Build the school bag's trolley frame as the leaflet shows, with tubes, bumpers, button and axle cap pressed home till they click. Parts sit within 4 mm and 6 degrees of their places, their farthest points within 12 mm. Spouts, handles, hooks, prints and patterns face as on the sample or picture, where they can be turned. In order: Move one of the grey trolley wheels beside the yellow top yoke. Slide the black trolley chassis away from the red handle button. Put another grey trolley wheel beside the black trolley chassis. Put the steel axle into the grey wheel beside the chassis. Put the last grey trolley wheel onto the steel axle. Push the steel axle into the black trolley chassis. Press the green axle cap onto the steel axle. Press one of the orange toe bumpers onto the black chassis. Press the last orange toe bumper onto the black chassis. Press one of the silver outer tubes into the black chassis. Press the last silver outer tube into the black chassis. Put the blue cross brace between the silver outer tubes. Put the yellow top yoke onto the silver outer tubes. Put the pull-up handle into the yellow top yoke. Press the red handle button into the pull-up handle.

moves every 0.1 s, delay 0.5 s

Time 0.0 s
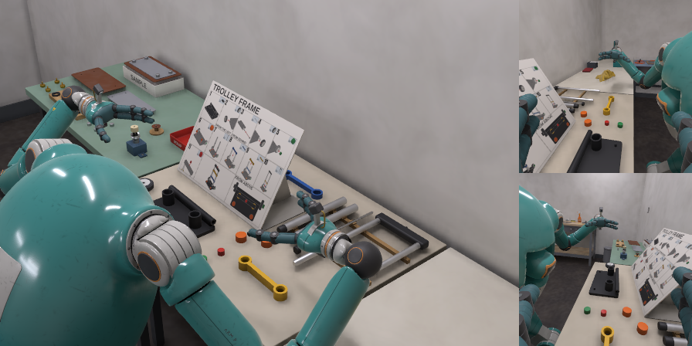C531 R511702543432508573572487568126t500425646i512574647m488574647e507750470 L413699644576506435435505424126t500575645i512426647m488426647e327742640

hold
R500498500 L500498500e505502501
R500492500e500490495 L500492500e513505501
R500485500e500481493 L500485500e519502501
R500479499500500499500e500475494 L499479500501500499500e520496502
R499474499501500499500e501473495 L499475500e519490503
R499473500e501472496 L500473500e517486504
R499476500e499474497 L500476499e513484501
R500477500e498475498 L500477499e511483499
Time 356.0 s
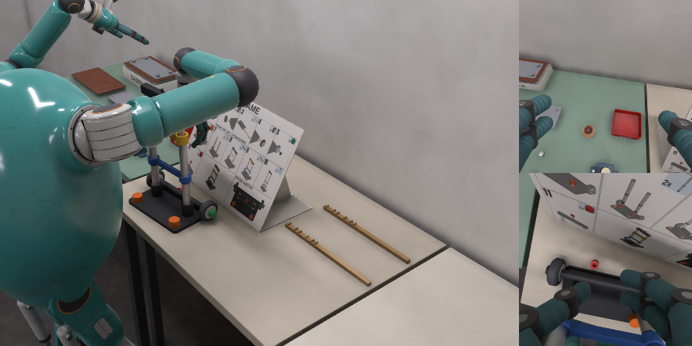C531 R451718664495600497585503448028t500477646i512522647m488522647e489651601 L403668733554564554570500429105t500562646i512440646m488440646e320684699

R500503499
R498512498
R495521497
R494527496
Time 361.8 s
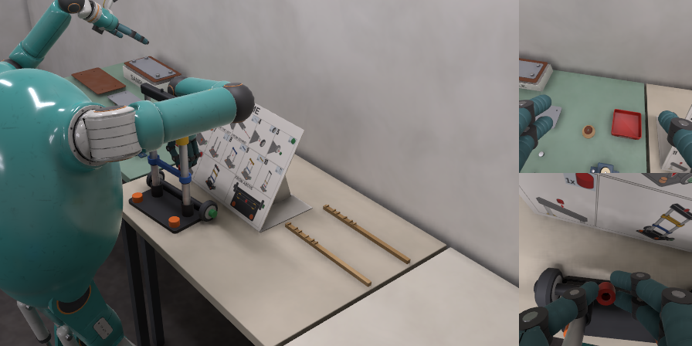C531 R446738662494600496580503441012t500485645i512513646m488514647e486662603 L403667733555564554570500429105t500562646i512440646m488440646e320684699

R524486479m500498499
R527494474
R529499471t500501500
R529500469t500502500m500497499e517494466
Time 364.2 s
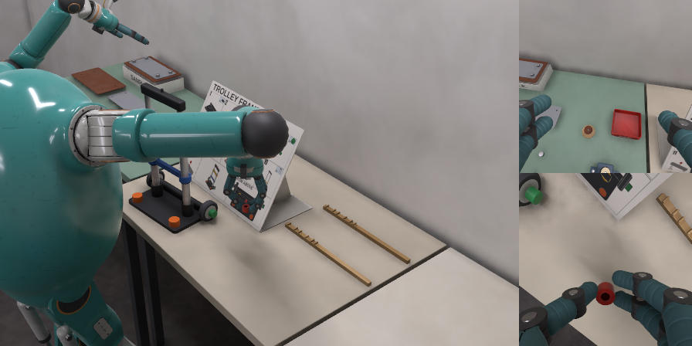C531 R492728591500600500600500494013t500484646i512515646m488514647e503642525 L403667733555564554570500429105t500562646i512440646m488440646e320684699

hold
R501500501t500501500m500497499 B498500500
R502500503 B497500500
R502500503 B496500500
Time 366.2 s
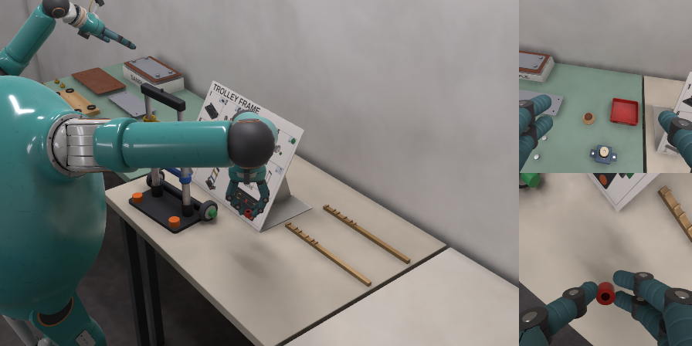C531 R493729588500600500600500498013t500484646i512516646m488514647e497644519 L395668722554564554570500429105t500562646i512440646m488440646e312684689

R510500513 B483500500
R511500513 B484500500
R511501513 B484500500
R510500513 B484500500
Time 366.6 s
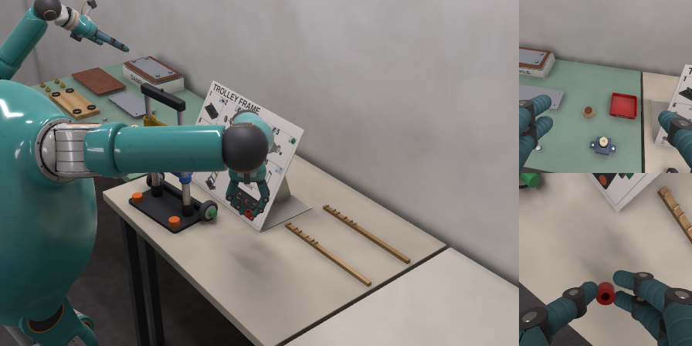C531 R494729588500600500600500498013t500484646i512516646m488514647e493646519 L390668717554564554570500429105t500562646i512440646m488440646e307684683

R509500512 B484500500
R510500512 B484500500
R510500511500500499500 B485500500
R509499511 B486500500
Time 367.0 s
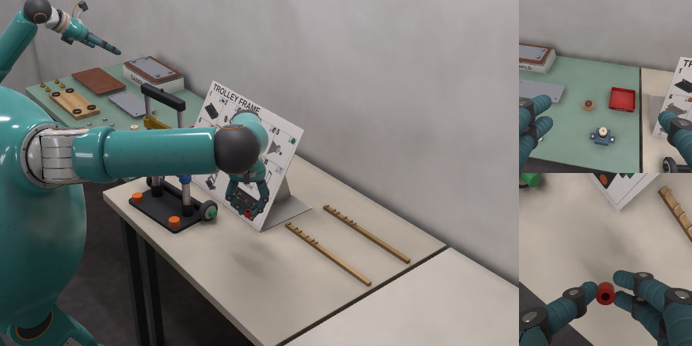C531 R494729588500600500600500498013t500484646i512516646m488514647e490647519 L386668711554564554570500429105t500562646i512440646m488440646e303684678

R509499511 B487500500
R508500510 B488500500
R507500509 B488500500
R507500508 B489500500
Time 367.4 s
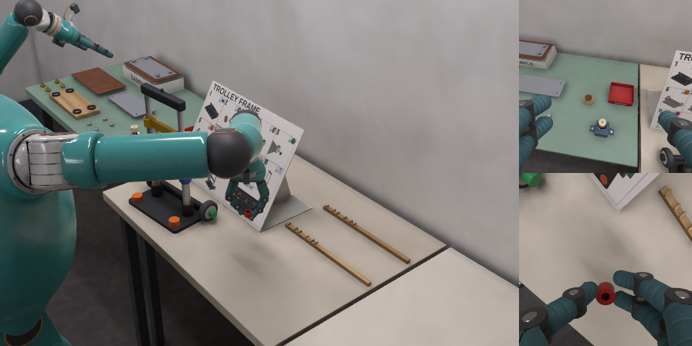C531 R493729588500600500600500498013t500484646i512516646m488514647e486649518 L381668706554564554570500429105t500562646i512440646m488440646e298684672

R506500507 B490500500
R505500507 B491500500
R505501506 B493500500
R505500505 B494500500
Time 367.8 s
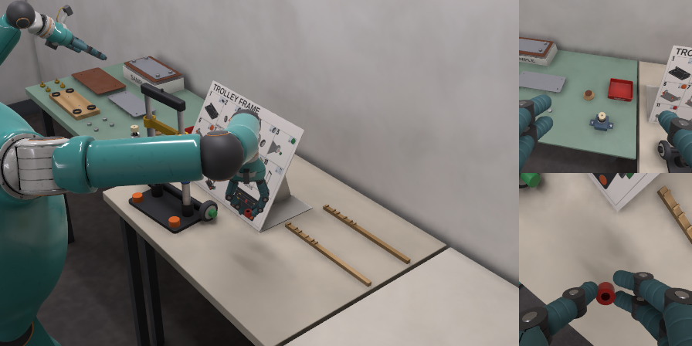C531 R493729588500600500600500498013t500484646i512516646m488514647e482650518 L378668701554564554570500429105t500562646i512440646m488440646e294684667

R503500504 B495500500
R502500503 B496500500
B497500500
R501500501
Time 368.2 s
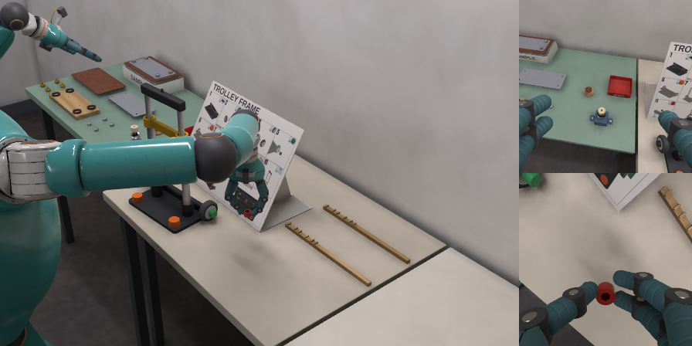C531 R493729588500600500600500498013t500484646i512516646m488514647e479651518 L375668698554564554570500429105t500562646i512440646m488440646e291684664

hold
hold
hold
hold
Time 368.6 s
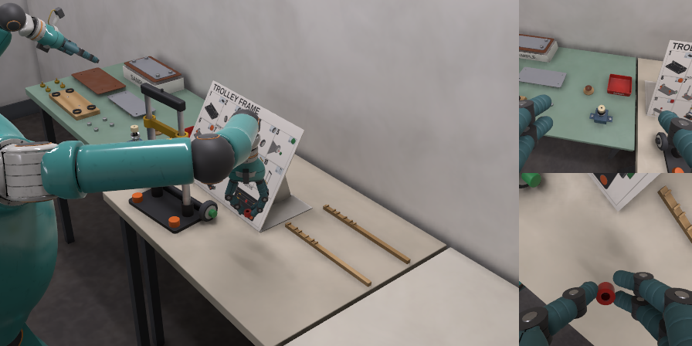C531 R493729588500600500600500498013t500484646i512516646m488514647e478652518 L374668697555564554570500429105t500562646i512440646m488440646e290684662

hold
Re500508498
Re500517496
R500501500e500521496
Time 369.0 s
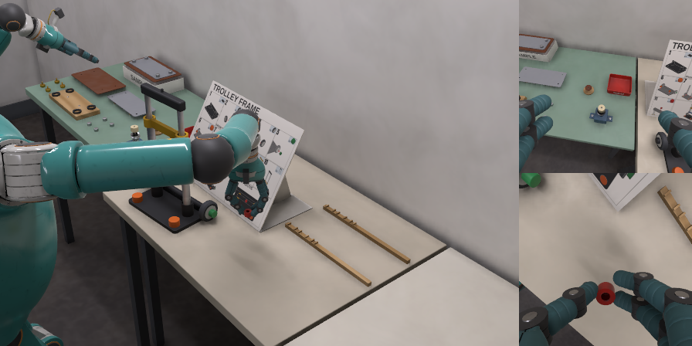C531 R493729588500600500600500498013t500484646i512516646m488514647e478652519 L374668696554564554570500429105t500562646i512440646m488440646e290684662

Re500521497
Re499521498
Re498521498
Re498521499
R499501500e497522500
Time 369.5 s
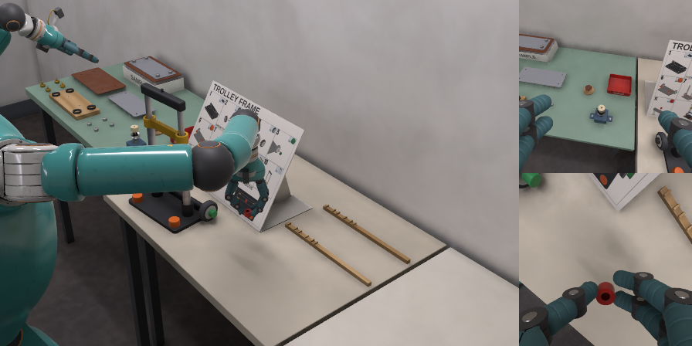C531 R493728588500600500600500498013t500484646i512516646m488514647e478655518 L373668696555564554570500429105t500562646i512440646m488440646e290684662

Re496523501
Re495522502
R500501500500501500500e496518502
Re498509501
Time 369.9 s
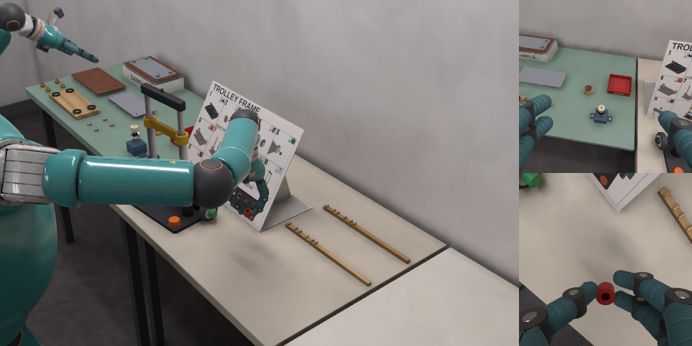C531 R493728588500600500600500499013t500484646i512516646m488514647e477664516 L373667696555564554570500429105t500562646i512440646m488440646e290684662

R500500500500500500500
hold
hold
hold
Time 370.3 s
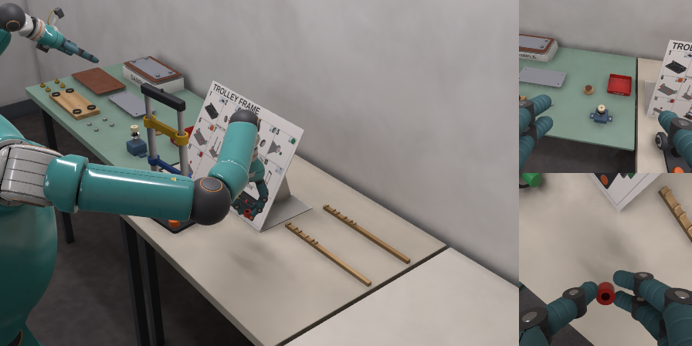C531 R493729588500600500600500499013t500484646i512516646m488514647e475674517 L373668696554564554570500429105t500562646i512440646m488440646e290684662

R500503500504497500500
R499507499509494499500
R499509497512493498500
R499510497513492498500
R499511497513491498500
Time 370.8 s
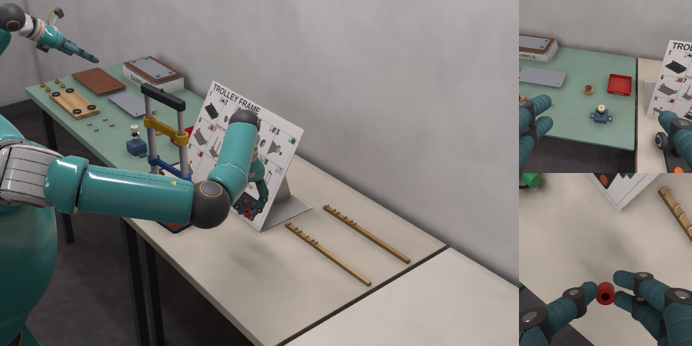C531 R493729588500600500600500498013t500484646i512516646m488514647e475677517 L373668696555564554570500429105t500562646i512440646m488440646e290684662

R499511498514491498500
R499510498514491499500
R499511497514491499500
R499511497514491498500
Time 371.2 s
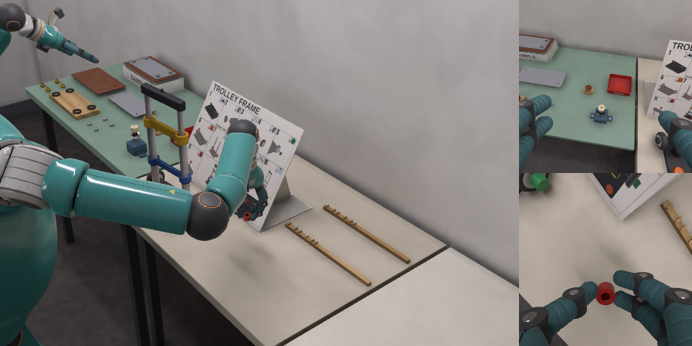C531 R493731588502599514600497507013t500484646i512516646m488514647e475678510 L373668696555564554570500429105t500562646i512440646m488440646e290684662

R499511497513492498500
R499511497514492498500
R499512497514491498500
R499512497514492499500
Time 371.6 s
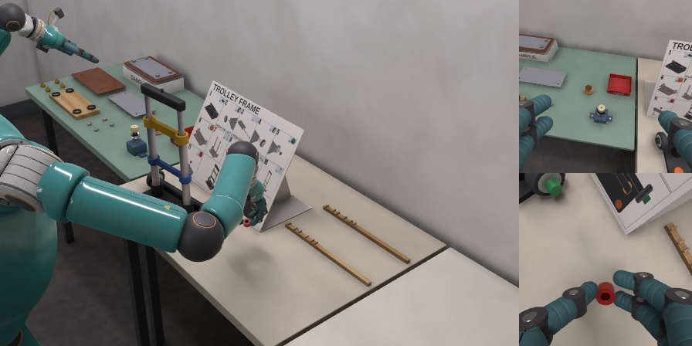C531 R492736587501594534598492520013t500484646i512516646m488514647e473682498 L373668696555564554570500429105t500562646i512440646m488440646e290684662

R499512498514493500500
R500512498514493501500
R500512498513494502500
R500512498513494502500
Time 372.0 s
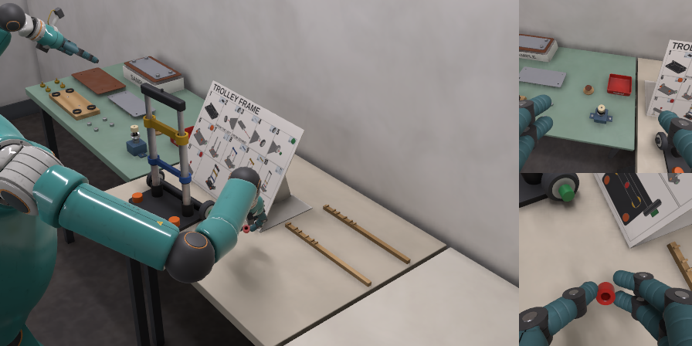C531 R492741587498585553594484530013t500484646i512516646m488514647e469685487 L373668696555564554570500429105t500562646i512440646m488440646e290684662

R500512498514494502500
R500513498514495502500
R500513499513495502500
R500512499513494502500
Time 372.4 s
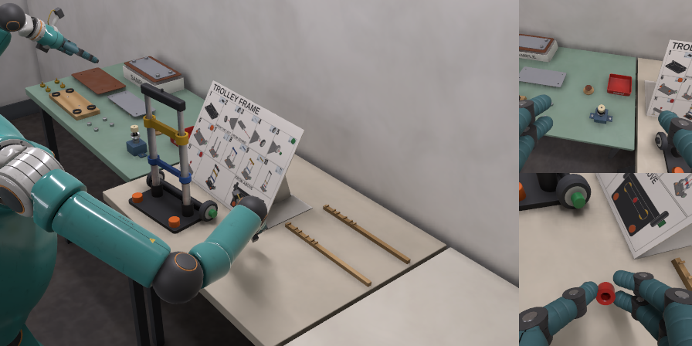C531 R492745586491572569591477535013t500484646i512516646m488514647e464692481 L373668696555564554570500429105t500562646i512440646m488440646e290684662

R500512499513494502500
R500513500510496501500
R500513500507498501500m500498499
R500511500504499501500
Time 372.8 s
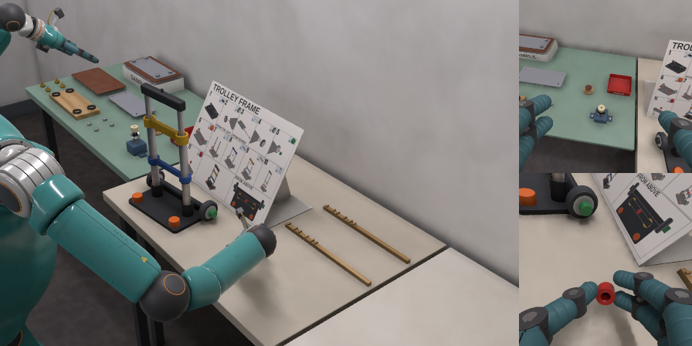C531 R492750585483555582589473537013t500484646i512516646m488514647e457703481 L373668696555564554570500429105t500562646i512440646m488440646e290684662

R499509500m500498500
R499505500t500502499
Rt500503498i500499500m500497499
Rt500502499
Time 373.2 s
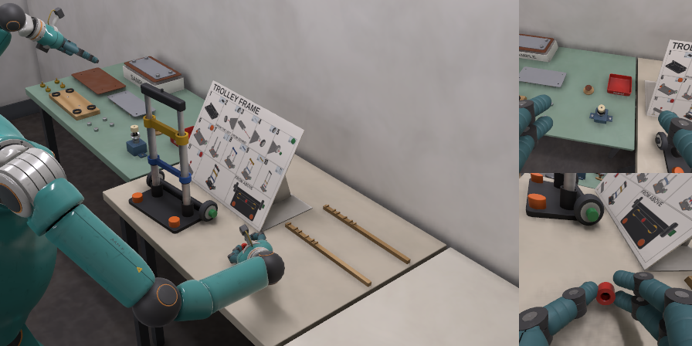C531 R492755585475540588587469538013t500484646i512516646m488514647e451712487 L373668696554564554570500429105t500562646i512440646m488440646e290684662

Rt500501500m500497499
Rt500501500
Rm500499500
Rt500499500i500501500m500501500
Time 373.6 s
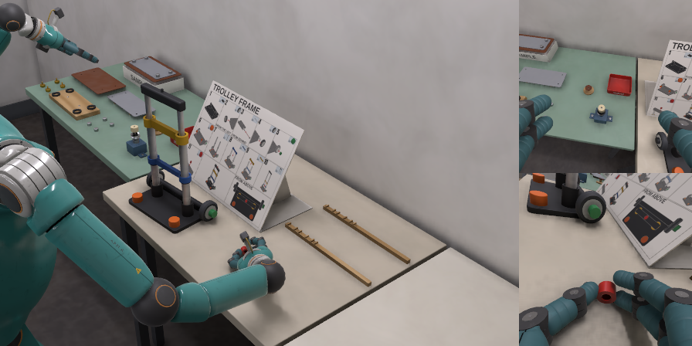C531 R492758585475537589587468538013t500485645i512516646m488515647e450715490 L373667696555564554570500429105t500562646i512440646m488440646e290684662

R501500500t500497500i500503500m500502500
Rt500496500i500505500m500504500
Rt500495500i500506500m500505500
Rt500491500i500506500m500507499
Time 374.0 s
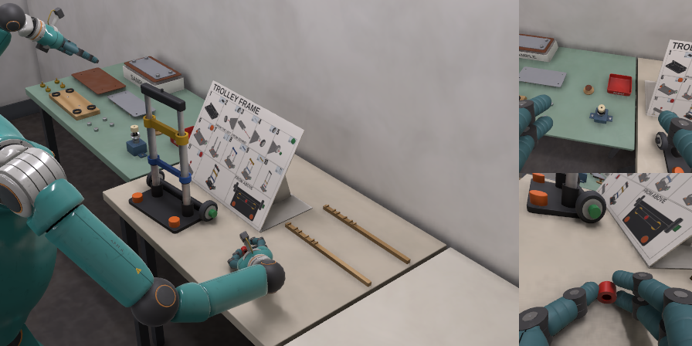C531 R492758585475537589587468538012t500485645i512515646m488515647e450715490 L373668696554564554570500429105t500562646i512440646m488440646e290684662

Rt500490501i500504501
Rt500489501m500503500
Rt500490502m500501500
hold
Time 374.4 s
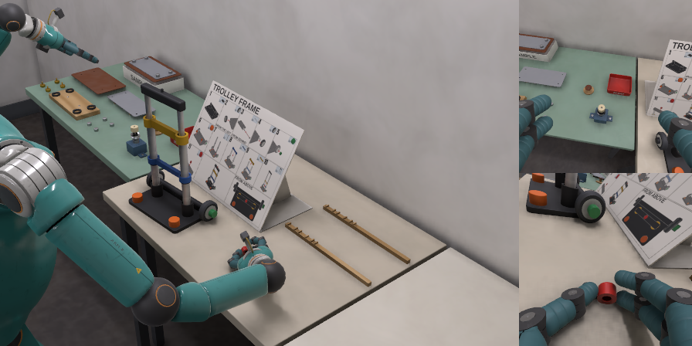C531 R492758585475538589587468538017t500484645i512518646m488518647e450715490 L373668696554564554570500429105t500562646i512440646m488440646e290684662

Rt500492502
Rt500492502
hold
Rt500492502
R499499500497499499500t500492502
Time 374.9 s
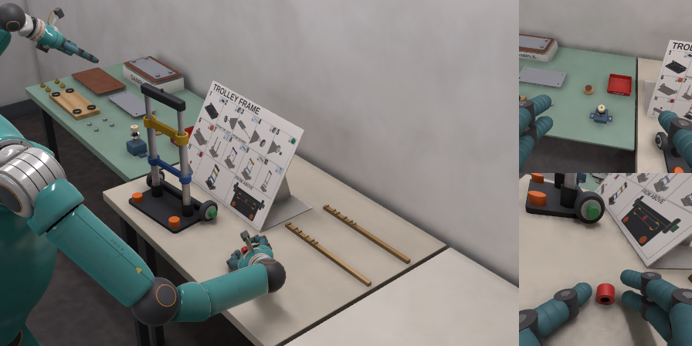C531 R492757585475537589587468538029t500477644i512523647m488523647e450715490 L373668696554564554570500429105t500562646i512440646m488440646e290684662

R499496500494499498500
R499493500492500497500t500493502
R500491501492500497500t500497501
R500490501492500498500t500504500
R500491501492500498500t500506499
R500491501492500497500t500506499
R500491501491500497500t500504499
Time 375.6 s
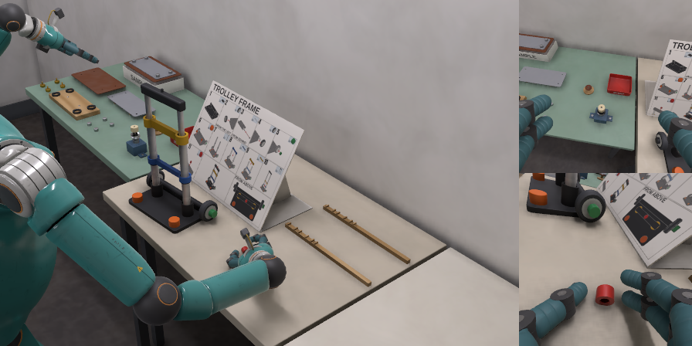C531 R492757585475542587586469540034t500472646i512523647m488523647e452713489 L373668696554564554570500429105t500562646i512440646m488440646e290684662

R500493501488500497500
R500495502485500496500e518475503
R500496503484500495500
R500496502483500495500
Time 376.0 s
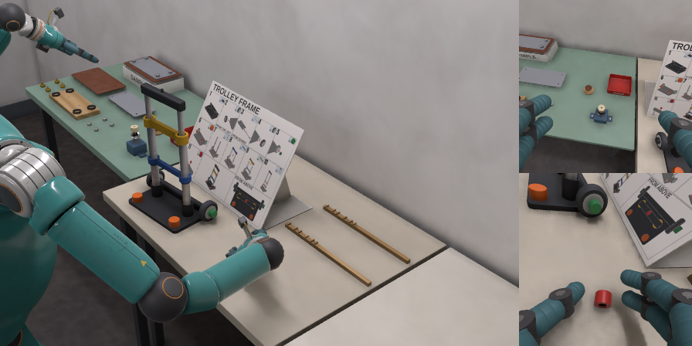C531 R492753586476553581585471544034t500472647i512523647m488523647e455707486 L373667696555564554570500429105t500562646i512440646m488440646e290684662

R499496502483500496500
R500496502483500496500
R500497503483500495500
R500497503483500495500
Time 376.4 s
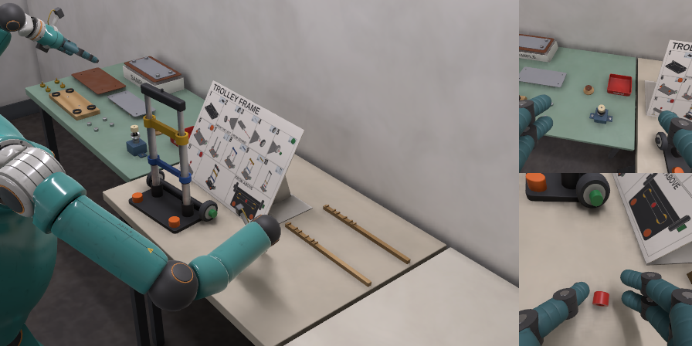C531 R492751586480568570584475548030t500476646i512523647m488523647e462699485 L373668696554564554570500429105t500562646i512440646m488440646e290684662

R499496503484500495500
R499496503483500495500
R499497503483500496500
R499497503483499496500
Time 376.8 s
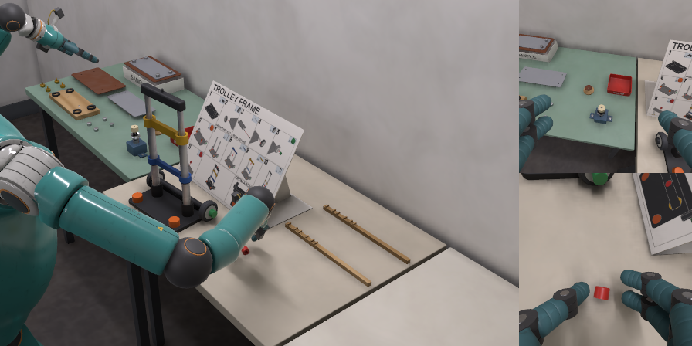C531 R492749586485585551582482554030t500476646i512523647m488523647e468690491 L373668696554564554570500429105t500562646i512440646m488440646e290684662

R499497503483499495500
R499497503484500495500
R500498502487500496500
R500498502490500497500
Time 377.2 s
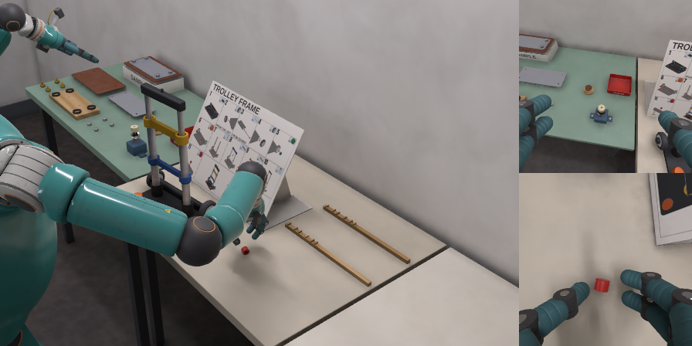C531 R492748587492596528581490557030t500476646i512523647m488523647e472686502 L373668696554564554570500429105t500562646i512440646m488440646e290684662

R499499501494500498500
hold
hold
hold
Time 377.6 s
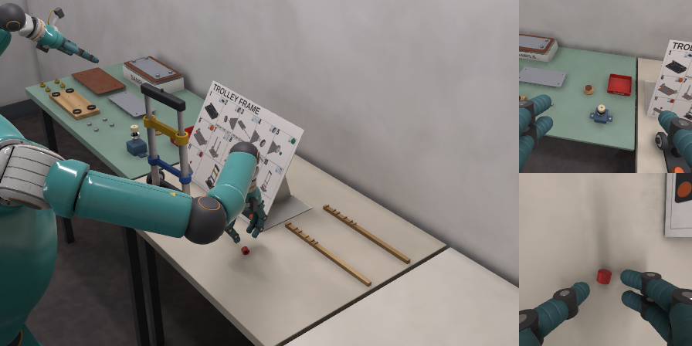C531 R491747588499600503581499559030t500476646i512523647m488523647e473683515 L373668696554564554570500429105t500562646i512440646m488440646e290684662

R499511501500497500500
R498521501500494500500
R497523501500493500500
R497519500500495500500
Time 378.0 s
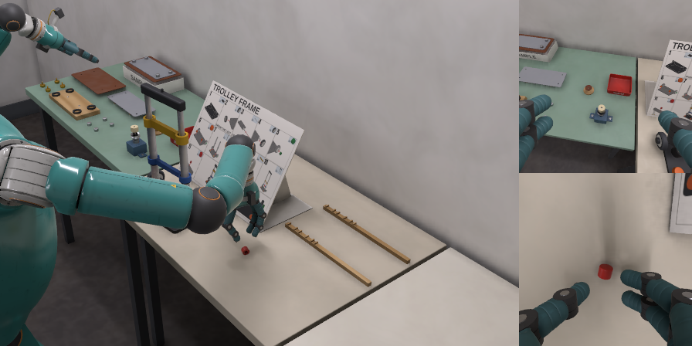C531 R491747588502600493581503559030t500476646i512523647m488523647e473682521 L373668696554564554570500429105t500562646i512440646m488440646e290684662

R498515500
R500511500500499500500
R500506500
hold
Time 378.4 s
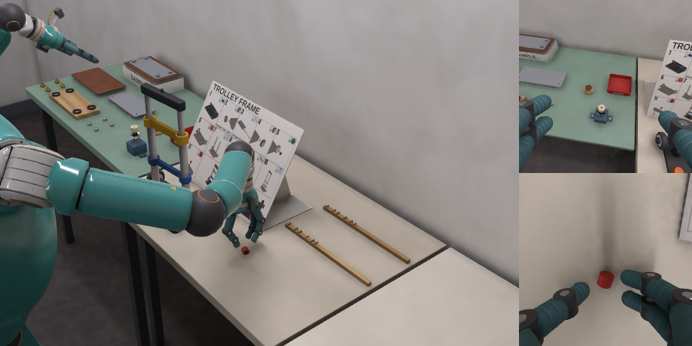C531 R491753588502600493577503564030t500476646i512523647m488523647e472685521 L373668696554564554570500429105t500562646i512440646m488440646e290684662

R499502500i500501500
hold
Rt500505500i500496500m500496500
Rt500506500m500495500
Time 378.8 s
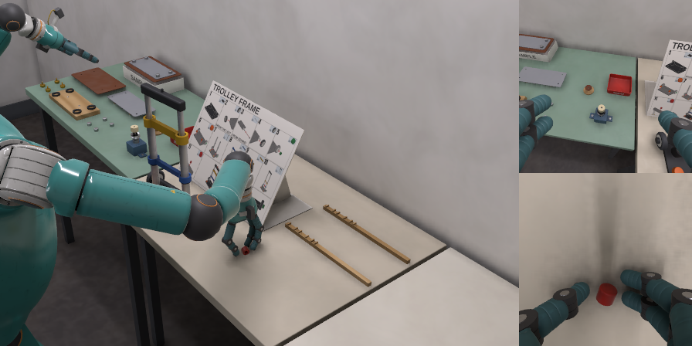C531 R490758588502600493575503566030t500476646i512522646m488523647e471688522 L373668696555564554570500429105t500562646i512440646m488440646e290684662

R500501500m500495500
Rt500505500i500496501m500495500
Ri500496500m500495500
Ri500495500
R499502499t500503499i500498499m500498499
Rt500509497i500494498m500494498
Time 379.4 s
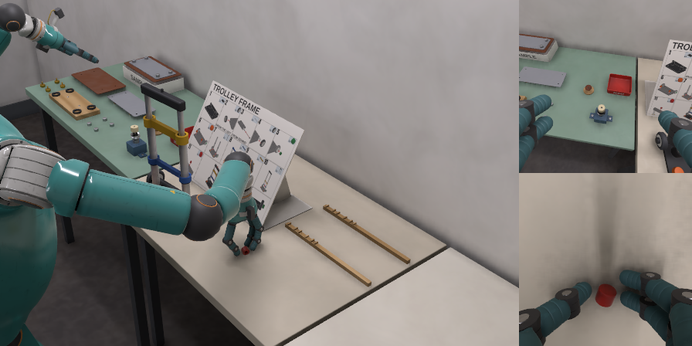C531 R490758588503600493575502566025t500479646i512521646m488521647e471688522 L373668696554564554570500429105t500562646i512440646m488440646e290684662

Rt500514494i500491497m500490496
Rt500514494i500490497m500489496
Rt500509497i500495499
Rt500502500i500502501m500494499
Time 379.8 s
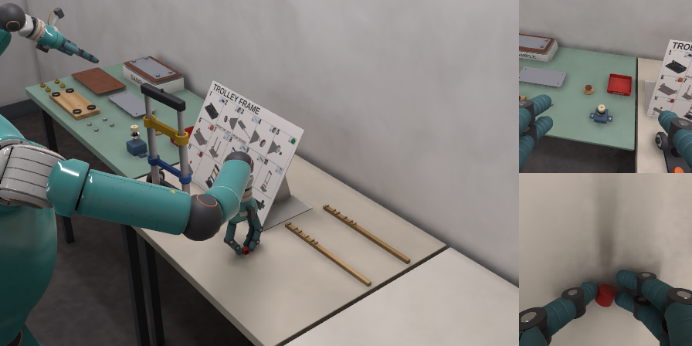C531 R491758588503600494575502566016t500484646i512518647m488516647e471688522 L373668696554564554570500429105t500562646i512440646m488440646e290684662

Rt500499501i500506502m500496499
Ri500506502
hold
hold
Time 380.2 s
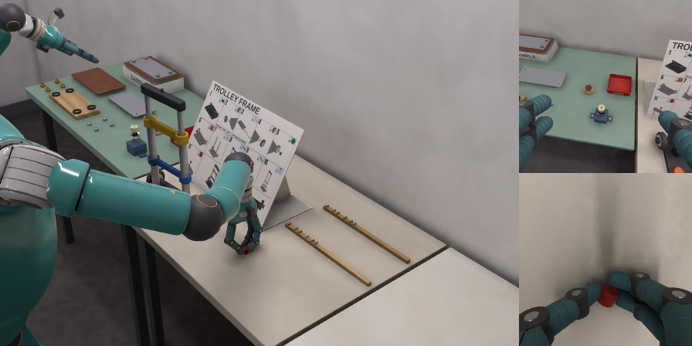C531 R490759588502600493575503566007t500489644i512510644m488516646e471688522 L373668696555564554570500429105t500562646i512440646m488440646e290684662

R500495500502500501500m500497499
R500490499503500501500t500501499i500502500
R501492498507501503500t500500499i500502501
R501497498512501505500m500498500e502498477
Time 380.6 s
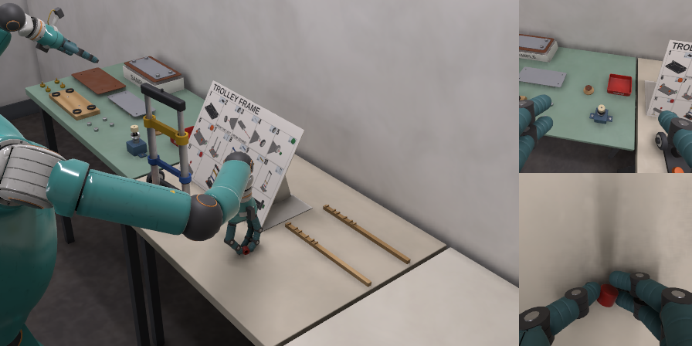C531 R490759588502600493575503566011t500487645i512513645m488516647e471688522 L373668696555564554570500429105t500562646i512440646m488440646e290684662

R501500498515500505500t500502500i500500501m500496499
R501500497516501505500t500503499i500498499
R500501497516501506500t500504499m500495498
R501501497516500506500t500503499m500496499
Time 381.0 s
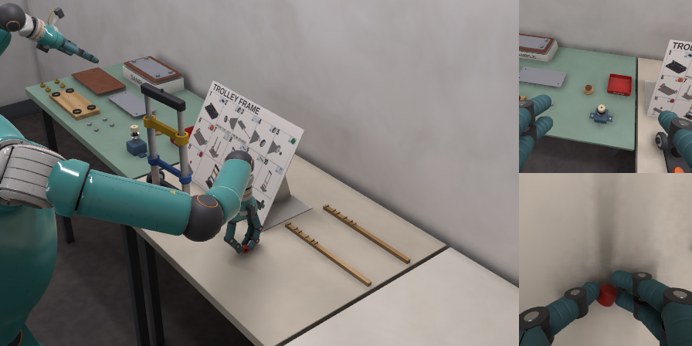C531 R490757588502600495575502567012t500486645i512514646m488516647e471687520 L373668696554564554570500429105t500562646i512440646m488440646e290684662

R501501497516501506500
R501501497516501506500
R500501498516501506500
R500501498515501506500
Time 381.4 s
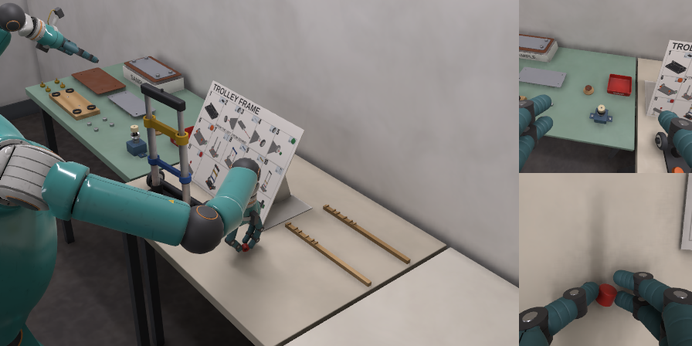C531 R490756588494599516576494565013t500485645i512515646m488515647e472687509 L373668696555564554570500429105t500562646i512440646m488440646e290684662

R501501497515500505500
R501502497516500505500
R500502498516501506500
R500501498516501506500
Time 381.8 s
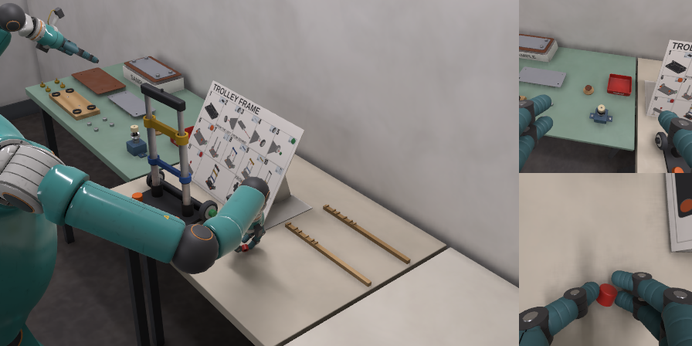C531 R491756587486591539577485562012t500486645i512514645m488516647e469690498 L373668696555564554570500429105t500562646i512440646m488440646e290684662

R500501498516501506500
R500502498515501506500
R500502498515501505500
R500502499515501505500t500502500i500501501
